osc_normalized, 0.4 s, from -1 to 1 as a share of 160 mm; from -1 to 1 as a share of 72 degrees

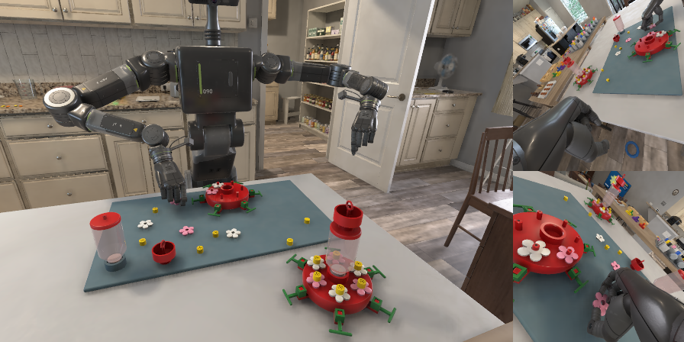R 371 -194 23, 0 0 -100, 95 30 0, 14, tips 17 26 106, 17 66 108, 6 44 69, -10 41 61, -21 40 56. L 412 413 165, 0 -1 -100, -70 71 -1, 16, tips 15 -25 125, 15 -69 125, 6 -43 74, -10 -41 65, -22 -39 60. Base. Camera 1160 -195 462, -87 29 -39, 31 95 2

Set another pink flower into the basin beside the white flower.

[-0.091, 0.398, 0.233, -0.001, -0.002, 0.185, 0.77, 0.000, -0.009, 0.007, 0.000, 0.006, 0.001, 0.000, 0.000, -0.012, 0.000, 0.003, -0.006, -0.002, 0.007, -0.002, 0.000, 0.000, 0.000, 0.000, 0.000, 0.000, 0.66, 0.000, 0.000, 0.000, 0.000, 0.000, 0.000, 0.000, 0.000, 0.000, 0.000, 0.000, 0.000, 0.000, 0.000, 0.000, 0.000, 0.000, 0.000]
